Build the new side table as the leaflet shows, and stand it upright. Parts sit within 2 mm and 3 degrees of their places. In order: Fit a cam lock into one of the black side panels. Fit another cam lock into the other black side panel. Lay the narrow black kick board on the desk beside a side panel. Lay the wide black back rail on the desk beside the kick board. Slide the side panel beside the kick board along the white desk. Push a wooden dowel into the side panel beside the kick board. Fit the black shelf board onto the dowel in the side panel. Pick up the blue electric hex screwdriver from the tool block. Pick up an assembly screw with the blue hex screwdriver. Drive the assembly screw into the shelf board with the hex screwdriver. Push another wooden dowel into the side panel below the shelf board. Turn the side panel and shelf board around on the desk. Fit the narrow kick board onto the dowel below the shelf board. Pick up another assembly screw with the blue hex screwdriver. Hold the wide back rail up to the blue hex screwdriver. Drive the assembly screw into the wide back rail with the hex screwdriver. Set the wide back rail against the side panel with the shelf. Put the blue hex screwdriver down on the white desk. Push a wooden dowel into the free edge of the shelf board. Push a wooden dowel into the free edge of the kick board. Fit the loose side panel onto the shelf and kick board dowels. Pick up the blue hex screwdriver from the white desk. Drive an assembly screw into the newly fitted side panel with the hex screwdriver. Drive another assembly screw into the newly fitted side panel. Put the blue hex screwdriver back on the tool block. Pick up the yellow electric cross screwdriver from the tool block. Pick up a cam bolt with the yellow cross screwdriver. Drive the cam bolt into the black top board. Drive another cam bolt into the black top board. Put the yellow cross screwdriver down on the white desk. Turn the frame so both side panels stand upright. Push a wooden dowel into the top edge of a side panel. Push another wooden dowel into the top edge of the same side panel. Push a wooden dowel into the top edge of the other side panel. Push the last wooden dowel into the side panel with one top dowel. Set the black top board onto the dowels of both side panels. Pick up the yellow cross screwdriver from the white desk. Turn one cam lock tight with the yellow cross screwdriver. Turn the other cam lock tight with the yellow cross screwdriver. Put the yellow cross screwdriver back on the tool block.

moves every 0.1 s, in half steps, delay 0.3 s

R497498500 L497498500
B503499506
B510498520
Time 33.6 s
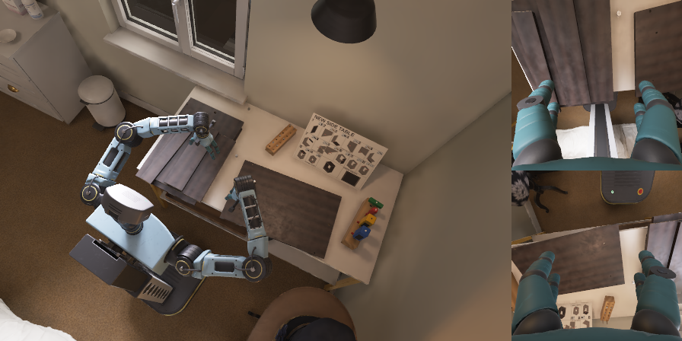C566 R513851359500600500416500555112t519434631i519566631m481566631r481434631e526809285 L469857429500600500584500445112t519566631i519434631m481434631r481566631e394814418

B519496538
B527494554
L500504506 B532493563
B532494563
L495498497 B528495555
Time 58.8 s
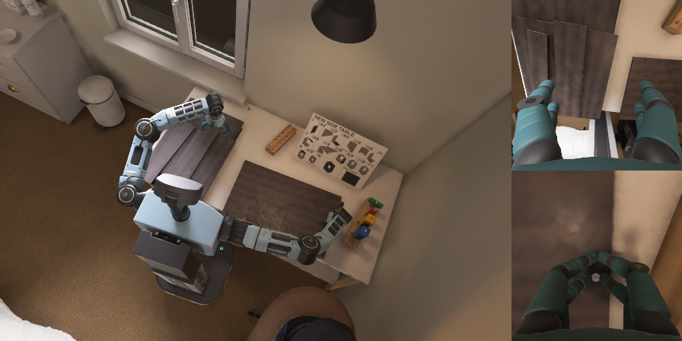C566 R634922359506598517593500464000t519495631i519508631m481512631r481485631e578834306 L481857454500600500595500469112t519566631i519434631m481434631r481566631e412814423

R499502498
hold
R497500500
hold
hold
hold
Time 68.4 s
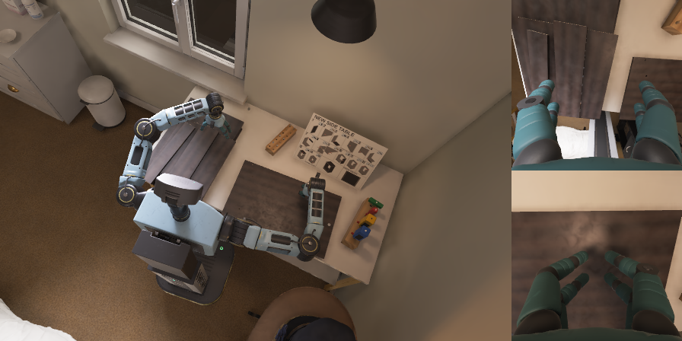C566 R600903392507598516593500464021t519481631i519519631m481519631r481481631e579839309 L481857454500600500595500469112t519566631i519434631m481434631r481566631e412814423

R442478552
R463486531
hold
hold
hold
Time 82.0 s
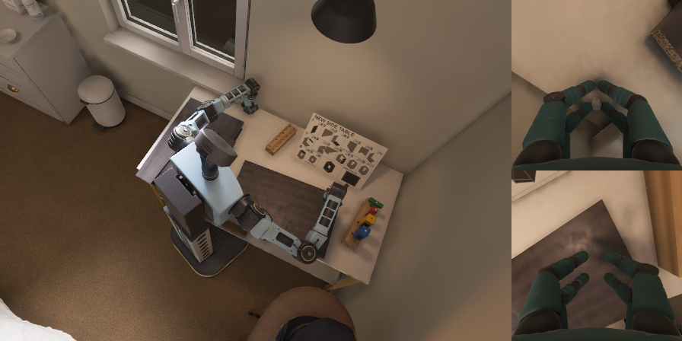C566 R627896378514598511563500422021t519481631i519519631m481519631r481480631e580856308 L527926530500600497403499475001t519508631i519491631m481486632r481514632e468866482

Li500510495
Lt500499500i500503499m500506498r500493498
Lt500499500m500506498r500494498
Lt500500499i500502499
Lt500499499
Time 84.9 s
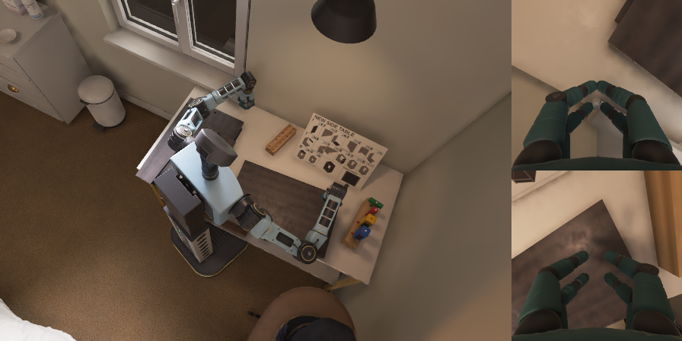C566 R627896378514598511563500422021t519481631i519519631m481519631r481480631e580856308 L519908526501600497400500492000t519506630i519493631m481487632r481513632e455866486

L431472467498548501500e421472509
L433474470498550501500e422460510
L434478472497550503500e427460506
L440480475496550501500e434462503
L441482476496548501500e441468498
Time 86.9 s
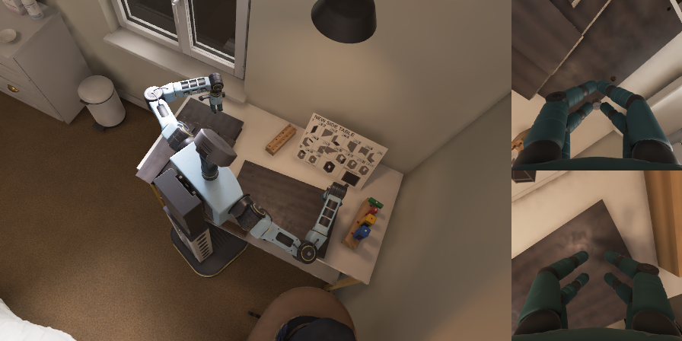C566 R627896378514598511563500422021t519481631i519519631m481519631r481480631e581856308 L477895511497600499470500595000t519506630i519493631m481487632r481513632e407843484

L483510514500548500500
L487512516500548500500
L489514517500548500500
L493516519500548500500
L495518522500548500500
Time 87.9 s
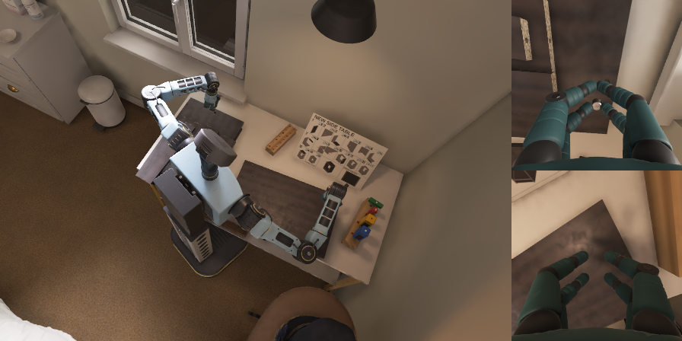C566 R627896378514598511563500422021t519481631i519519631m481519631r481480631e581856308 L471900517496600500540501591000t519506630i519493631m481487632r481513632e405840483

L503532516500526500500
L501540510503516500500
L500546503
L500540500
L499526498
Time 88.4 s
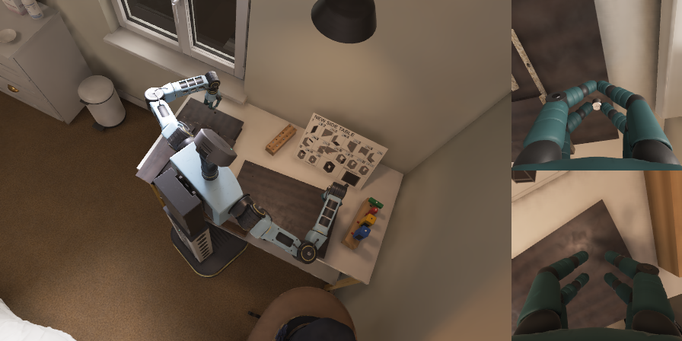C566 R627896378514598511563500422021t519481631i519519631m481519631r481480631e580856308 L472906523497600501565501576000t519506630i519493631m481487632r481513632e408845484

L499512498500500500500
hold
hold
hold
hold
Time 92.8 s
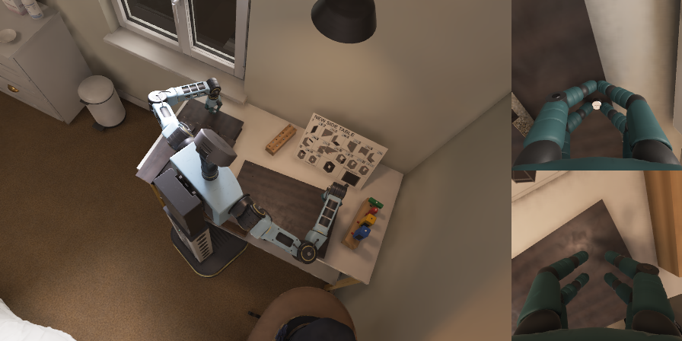C566 R627896378514598511563500422021t519481631i519519631m481519631r481480631e581856308 L473919524497600502569501573000t519506630i519493631m481488631r481512631e410851484

L499500498
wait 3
Lt500501500i500500499m500504498r500497499
Lt500507500i500494500m500499499r500502499
Lt500510501i500490501m500495500r500505500
Lt500509501r500506500
Li500494500m500496500
Lt500502500i500497500m500496500r500505501
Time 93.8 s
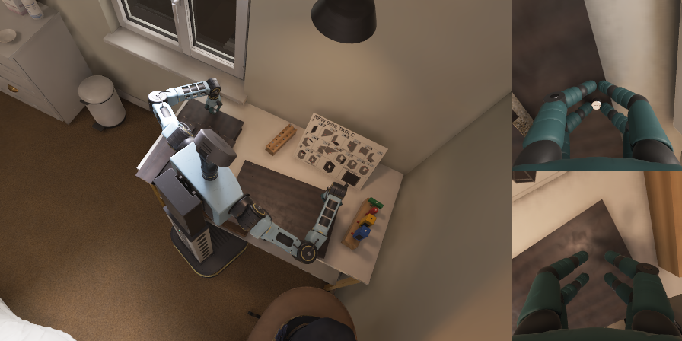C566 R627896378514598511563500422021t519481631i519519631m481519631r481480631e580856308 L473919524497600502569501573004t519511631i519490630m481486631r481513631e410851484

hold
Lm500499500
Lm500501500
hold
hold
hold
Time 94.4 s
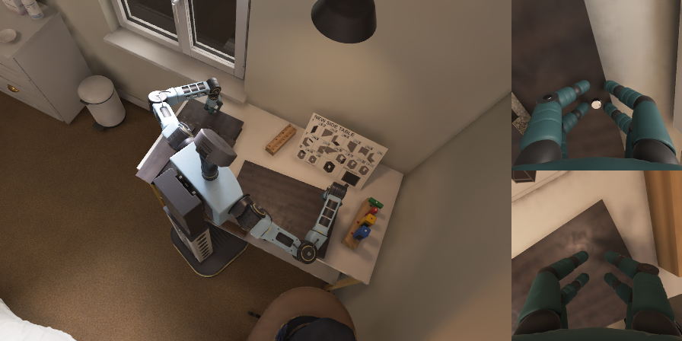C566 R627896378514598511563500422021t519481631i519519631m481519631r481480631e581856308 L473919524497600502569501573018t519517631i519483631m481482631r481518631e410851484

L497494500
L497488500
L499480498r500501500
L499476498r500499500
L499478498r500498500
L499482498
hold
L499494498
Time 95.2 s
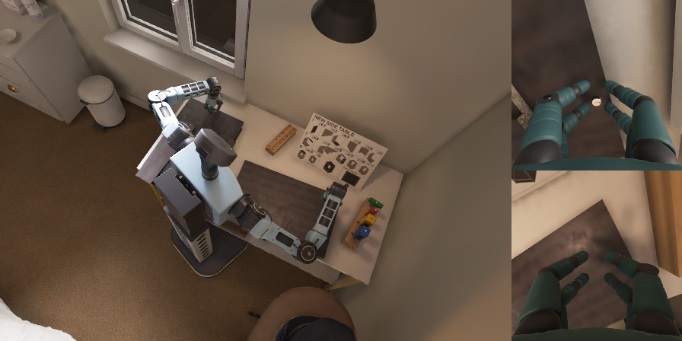C566 R627896378514598511563500422021t519481631i519519631m481519631r481480631e581856308 L473916524497600502569501573018t519517631i519483631m481482631r481519631e410850484

hold
hold
L494500492t500496498i500506498m500505498r500494498
L490500488t500485494i500522490m500522491r500477490
L486504483t500495498i500508497m500508497r500492497
L486504486t500486494i500521489m500522489r500478489
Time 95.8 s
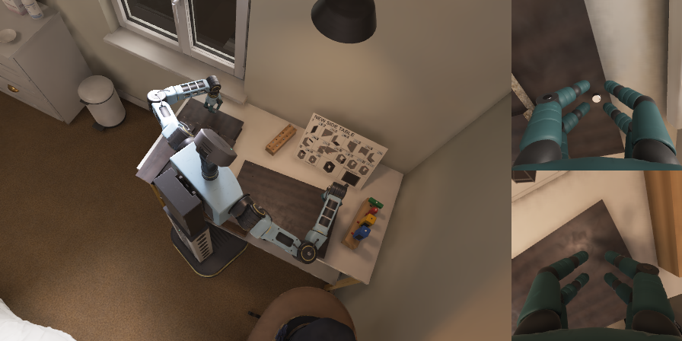C566 R627896378514598511563500422021t519481631i519519631m481519631r481480631e581856308 L473914524497600502569501573018t519517631i519483631m481482631r481518631e409849484

L491504489t500506504i500491505m500493504r500508504
Li500490505
hold
Lt500502500
hold
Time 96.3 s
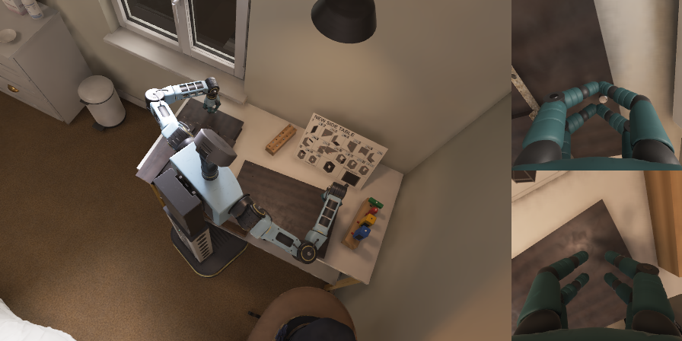C566 R627896378514598511563500422021t519481631i519519631m481519631r481480631e580856308 L471915522497600502569501573000t519508628i519495627m481493628r481506628e407846483

hold
L499502498
L499506498
L497508497
L497508497
L497508500
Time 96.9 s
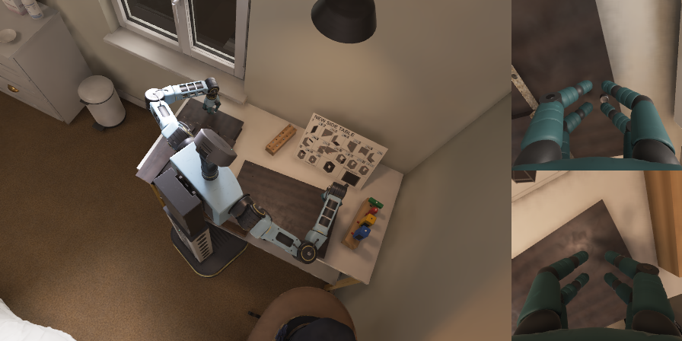C566 R627896378514598511563500422021t519481631i519519631m481519631r481480631e581856308 L471915521497600502569501573011t519514631i519486631m481486631r481513631e407846483

L497508500
L497510500
L499510498r500501500
L499510498
L499510498
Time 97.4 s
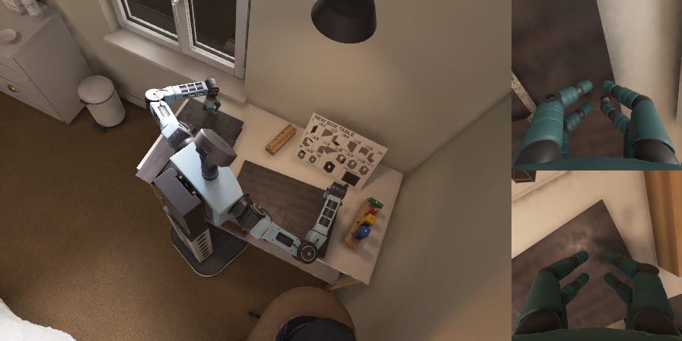C566 R627896378514598511563500422021t519481631i519519631m481519631r481480631e581856308 L471917521497600502569501573011t519514631i519486631m481486631r481513631e407846483

L499508498
L499508498r500502501
L499508498
L499500498
Lm500499500
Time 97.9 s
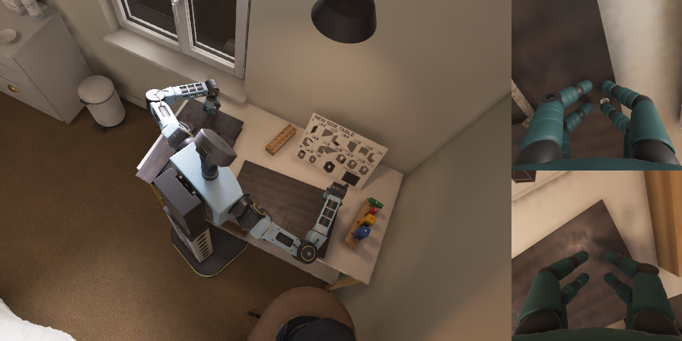C566 R627896378514598511563500422021t519481631i519519631m481519631r481480631e580856308 L471919521497600502569501573011t519514631i519486631m481486631r481513631e407847483

hold
hold
hold
Lr500503501
Lt500504500i500496500m500496500r500507501
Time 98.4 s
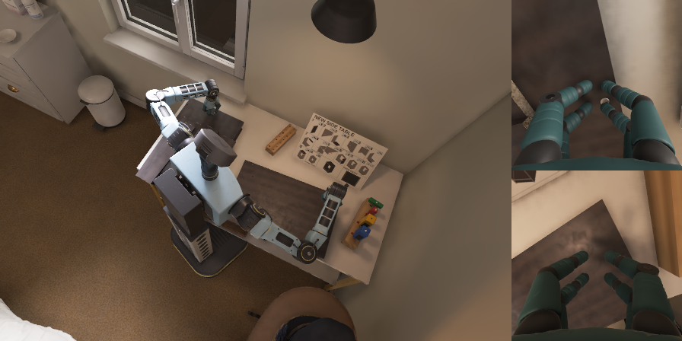C566 R627896378514598511563500422021t519481631i519519631m481519631r481480631e581856308 L471919521497600502569501573011t519514631i519486631m481486631r481513631e407847483

L499494498t500505500i500495500m500495500r500509501
L499486498r500509501
L503476503r500507501
L508468509r500501500
L512464514r500498499
L512466514r500497499
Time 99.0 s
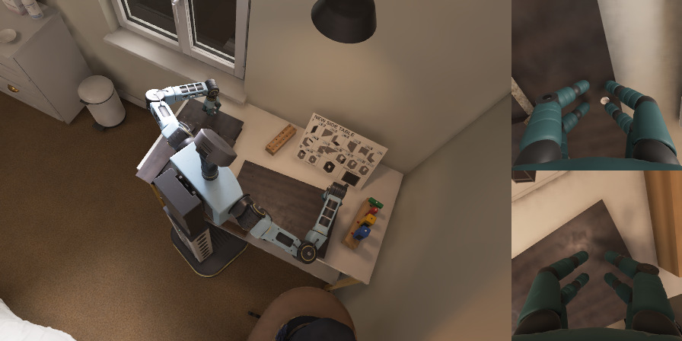C566 R627896378514598511563500422021t519481631i519519631m481519631r481480631e580856308 L471918521497600502569501573020t519518631i519482631m481481631r481521632e407847483

L509476508
L505486503
hold
hold
hold
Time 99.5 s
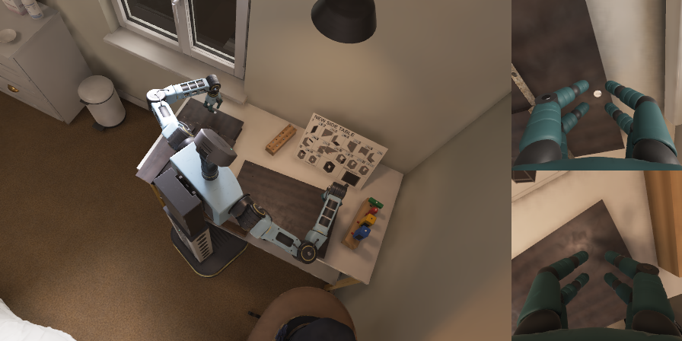C566 R627896378514598511563500422021t519481631i519519631m481519631r481480631e581856308 L473912524497600502569501573021t519519631i519481631m481481631r481520631e409848484

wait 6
B500500503
B499501511
B497502522
B496503533
B495504542
B493504552
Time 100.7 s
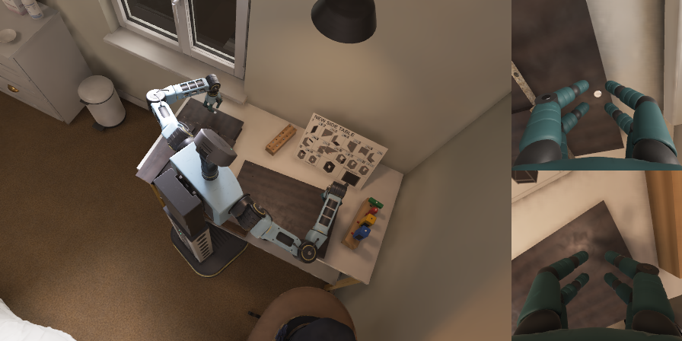C566 R627896380514598511564500423021t519481631i519519631m481519631r481480631e581856309 L471911524496600502568501574021t519519631i519481631m481481631r481520631e408848483

L497500500 B492505560
B491505568
B491506573
B490506579
B490507582
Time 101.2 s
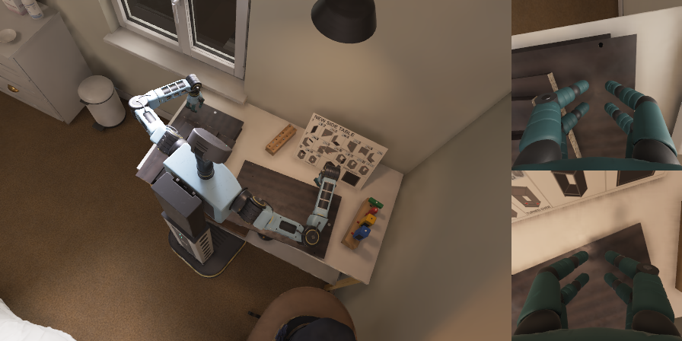C566 R620896404512598513575500434021t519481631i519519631m481519631r481480631e586856327 L443911521496600501555501583021t519519631i519481631m481481631r481520631e387848471

B489507585
B489507585
B489507585
B489507583
B490506580
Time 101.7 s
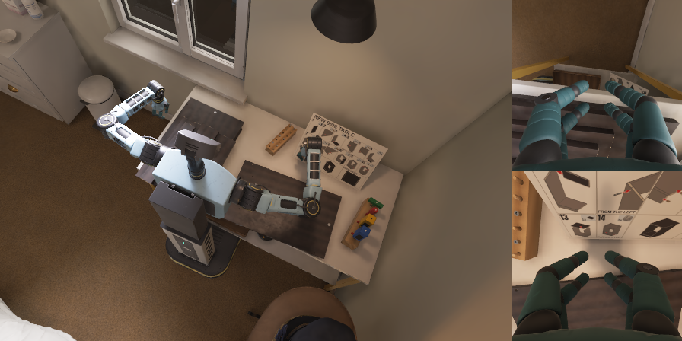C566 R599896443508598516590500457021t519481631i519519631m481519631r481480631e587856359 L396911507496600500530501595021t519519631i519481631m481481631r481520631e356848443

B491506575
B491506568
B492505561
B493504553
B495504545
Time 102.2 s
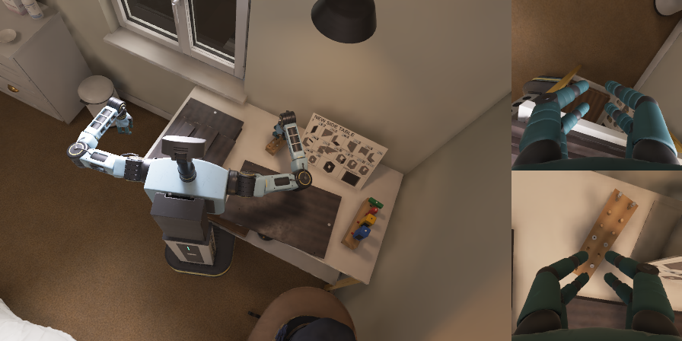C566 R566896475503598517599500485021t519481631i519519631m481519631r481480631e580856392 L354911478496600499501501600021t519519631i519481631m481481631r481520631e334848406

B496503534
B497502524
B498501513
hold
hold
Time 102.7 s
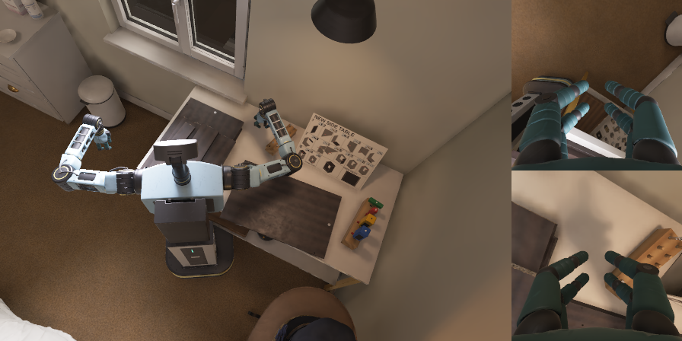C566 R543896489500598517600500502021t519481631i519519631m481519631r481480631e570856411 L334911456496600499484501599021t519519631i519481631m481481631r481520631e326848380

hold
hold
hold
R482494500500492503500t500494500i500506500m500506500r500495500
R460488502500484506500t500482500i500518500m500518500r500483500
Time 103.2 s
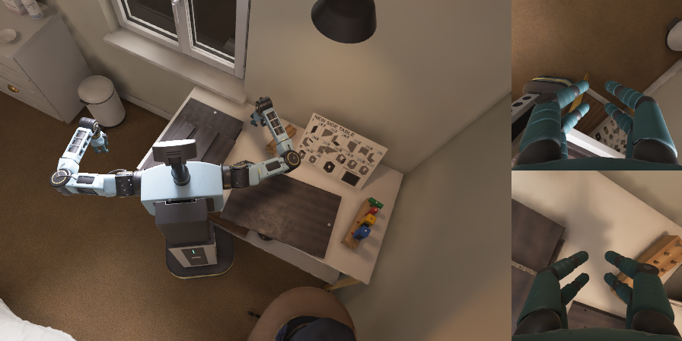C566 R539896492499598517600500505021t519481631i519519631m481519631r481480631e569856413 L330911452496600498481501598021t519519631i519481631m481481631r481520631e326848377

R433482504496472508500t500471500i500529500m500529500r500472500
R414476507496464511500t500476500i500525500m500525500r500475500
R400472505495458512500m500516499
R392470505497454513500
R388470503499452514500
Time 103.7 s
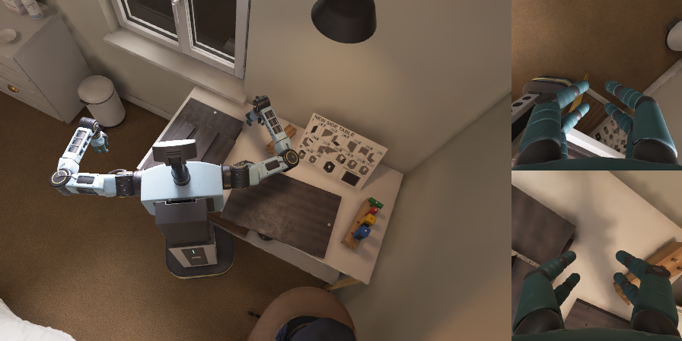C566 R532894492495599516599503515064t519459632i519539632m481539632r481461632e567857415 L331911452496600498481501598021t519519631i519481631m481481631r481520631e326848377

R387470499500452513500
R388468497500452513500
R390468493501452510500e451496551
R390468490501452510500e452492548
R392470489502452509500e450490547
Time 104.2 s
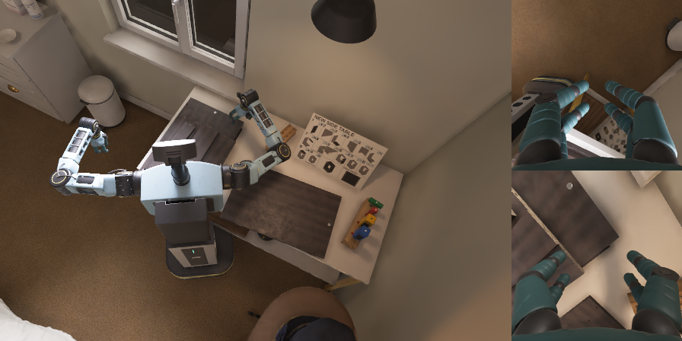C566 R509889493482598510588511546083t519450631i519549631m481550631r481451631e558861425 L330911452496600498481501598021t519519631i519481631m481481631r481520631e326848377

R393472485502452509500e454484544
R395474481502452509500e452482543
R398474478504452507500
R399476475505452506500
R403478474505452506500
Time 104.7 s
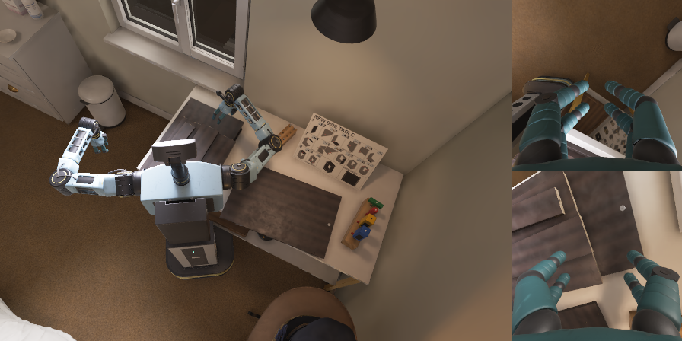C566 R486883491474597503567516573083t519450631i519550631m481550631r481450631e548859435 L330911452496600498481501598021t519519631i519481631m481481631r481520631e326848377

R405480470505452506500e449478532
R408482468507450505500e449478530
R411484465508450504500e448478528
R412488464508452504500
R417490463507452502500
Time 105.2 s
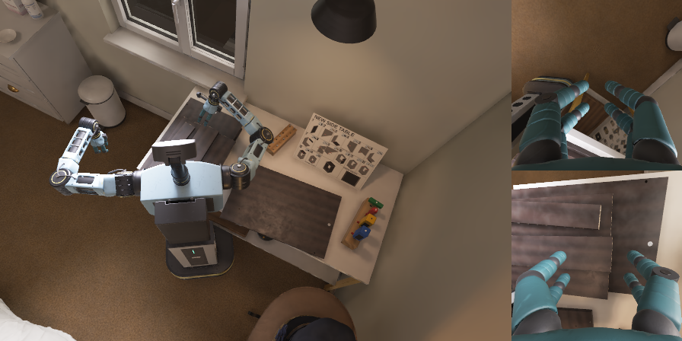C566 R465878486471596496538515591083t519450631i519550631m481550631r481450631e537857443 L330911452496600498481501598021t519519631i519481631m481481631r481520631e326848377

R420494460508452501500
R424498459510452499500
R427502457510452499500
R431506456509452498500
R436510455510452497500
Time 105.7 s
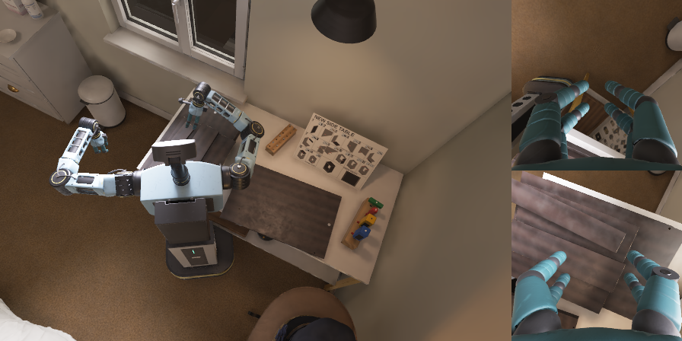C566 R448876479472596492504510599083t519450631i519550631m481550631r481450631e526853448 L330911452496600498481501598021t519519631i519481631m481481631r481520631e326848376

R439514455510452497500
R443518454510454497500
R445522453510454494500
R450526453510454494500
R453530453512454493500
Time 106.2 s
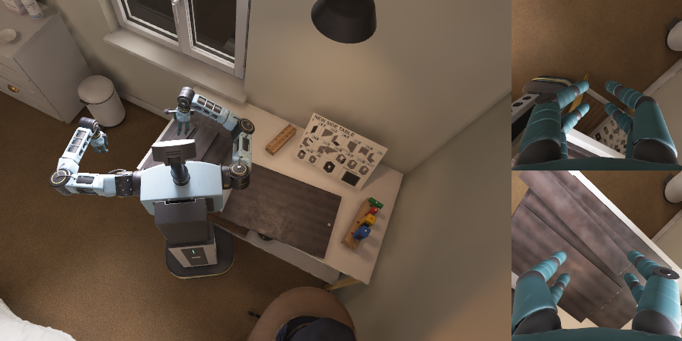C566 R434878470478597490470503595083t519450631i519550631m481550631r481450631e514852450 L330911452496600498481501598021t519519631i519481631m481481631r481520631e326848377

R457536455511454491500
R461540454512454490500
R466546456512454490500
R470550458514454488500
R472552461513456487500e456512488
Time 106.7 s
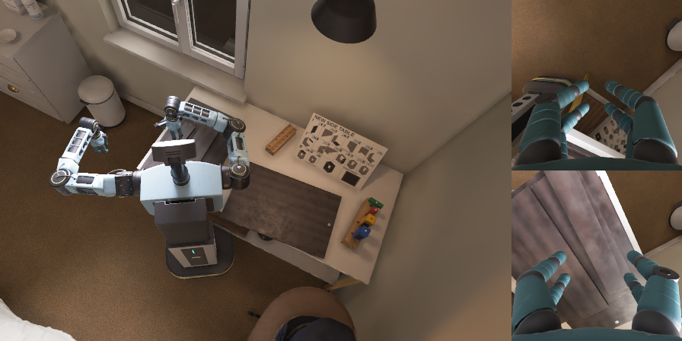C566 R423885461487599491441499581083t519450631i519550631m481550631r481450631e504851450 L330911452496600498481501598021t519519631i519481631m481481631r481520631e326848377

R476554465511460488500
R483552473509466489500
R490550479508476494500
R495548488505486496500
R499546493
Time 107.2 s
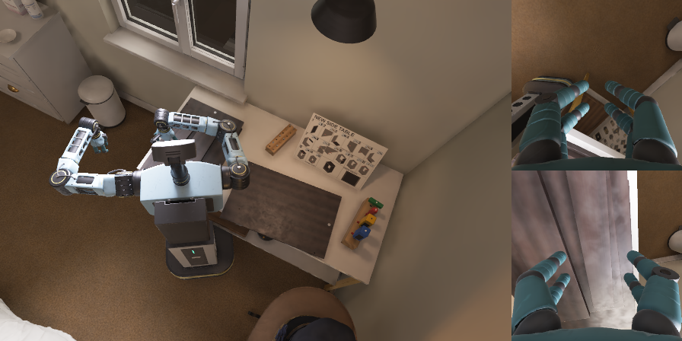C566 R418894453496600497420499560083t519450631i519550631m481550631r481450631e495852448 L330911452496600498481501598021t519519631i519481631m481481631r481520631e326848377

R502534496
hold
hold
R502500499
hold
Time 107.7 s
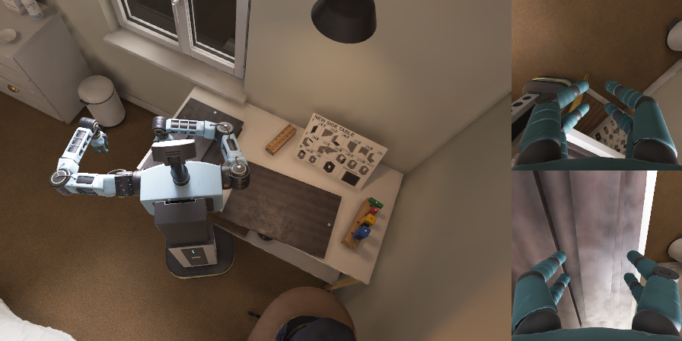C566 R416905451500600500414500551083t519450631i519550631m481550631r481450631e492855446 L330911452496600498481501598021t519519631i519481631m481481631r481520631e326848377

hold
R504512502
R505526506501498502500
R506536508
R506538508
R507534505502500499500
R504528502
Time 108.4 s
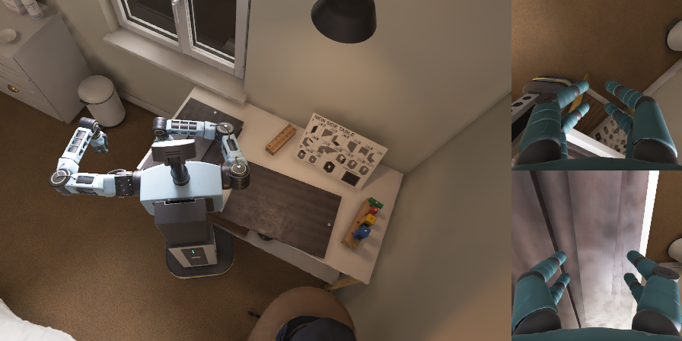C566 R416907451500600500414500551083t519450631i519550631m481550631r481450631e493856446 L330911452496600498481501598021t519519631i519481631m481481631r481520631e326848377

R503524500
R502520499
R502514499
hold
hold
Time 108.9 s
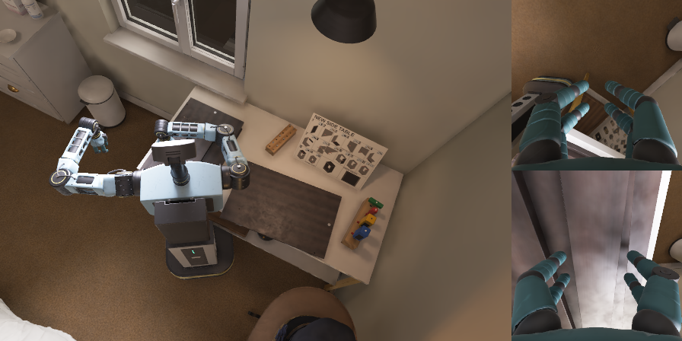C566 R417914453500600500414500550083t519450631i519550631m481550631r481450631e493858445 L330911452496600498481501598021t519519631i519481631m481481631r481520631e326848377

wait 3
R504500499
hold
R506500498
R504500499t500499499
hold
hold
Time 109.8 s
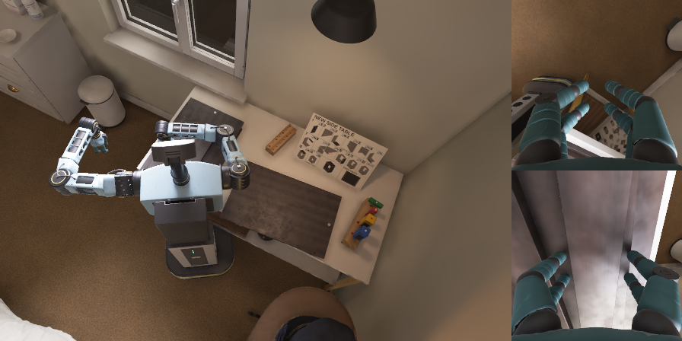C566 R417915453500600500414500551083t519450631i519550631m481550631r481450631e493859445 L330911452496600498481501598021t519519631i519481631m481481631r481520631e326848377

hold
Rt500507501i500496500m500495500r500505500
hold
Ri500495500m500495500r500505500
Rt500505500i500495500m500495500r500505500
Rt500505500i500495500m500495500r500505500
Rt500505500i500500499m500495500r500505500
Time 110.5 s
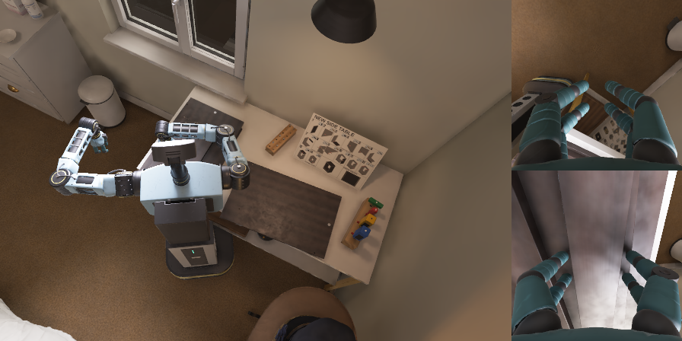C566 R417915453500600500414500550077t519454631i519547631m481546631r481454631e493859445 L330911452496600498481501598021t519519631i519481631m481481631r481520631e326848377

Rt500505500i500501500m500495500r500505500
Rt500505500i500501500m500495500r500501500
Rt500505500m500499500
Rt500508500i500485500m500487499r500514499
Rt500526495i500458491m500460489r500540489
Rt500541486i500441475m500441471r500558472
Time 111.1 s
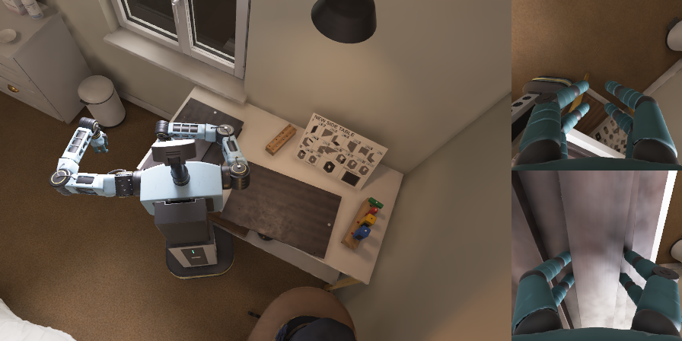C566 R417915453500600500414500550070t519459631i519546631m481540631r481459631e493859445 L330911452496600499481501598021t519519631i519481631m481481631r481520631e326848377

Rt500543482i500440468m500437462r500561464
Rt500542483r500560465
Ri500440468
hold
hold
R503494497
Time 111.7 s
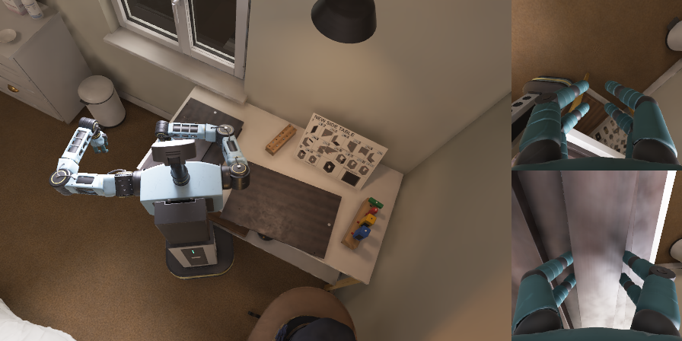C566 R417915453500600501414500550059t519464630i519540631m481539631r481463631e493859445 L330911452496600498481501598021t519519631i519481631m481481631r481520631e326848377

R503484497498500501500
R502474499
R502462499
R502450499
R502438499e494482505
R502436499
R500442497
R502460496
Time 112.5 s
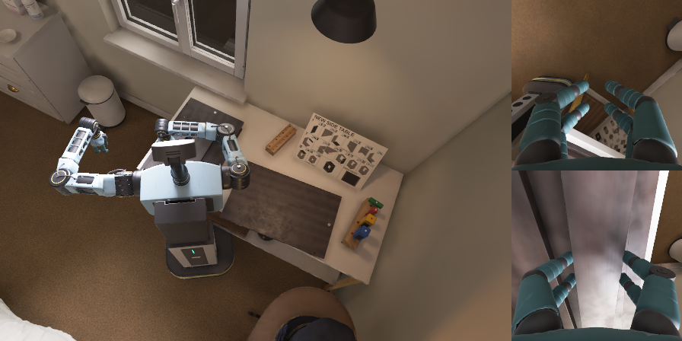C566 R417911453500600500414500551059t519464630i519540631m481539631r481464631e494857446 L330911452496600498481501598021t519519631i519481631m481481631r481520631e326848377

hold
hold
hold
hold
B500499498
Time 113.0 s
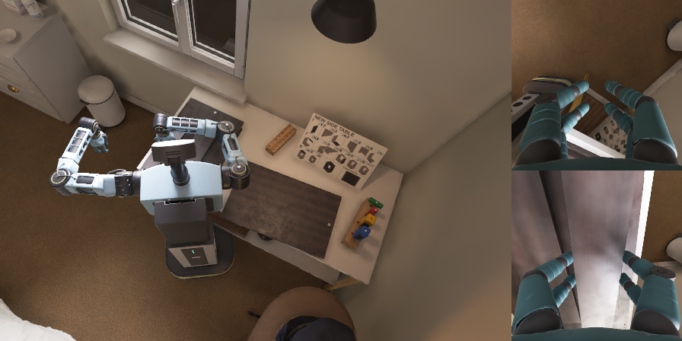C566 R417901453500600500414500550059t519464630i519540631m481539631r481464631e493854447 L330911452496600498481501598021t519519631i519481631m481481631r481520631e326848377

B501498490
B502495478
B503492465
B504489454
B504487443
B505485435
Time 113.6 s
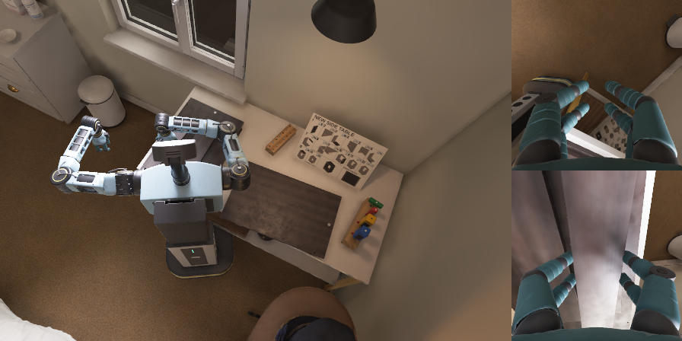C566 R419901453500600500415500552059t519464630i519540631m481539631r481464631e497854446 L332911454497600499483501599021t519519631i519481631m481481631r481520631e327848381

B505484428
B506483422
B506482418
B506481417
B506481417
